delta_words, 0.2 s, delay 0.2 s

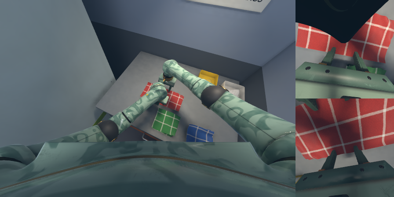R 133 610 437, 1 100 -1, -89 2 45, 54. L 80 606 326, 13 96 26, 90 -1 -43, 56. Base. Head 0 60. Camera 1434, 0 87 50, 100 0 0

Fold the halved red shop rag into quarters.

R right 1 down 16 tipaway 0 L right 1 down 13 away 1 tipaway 0
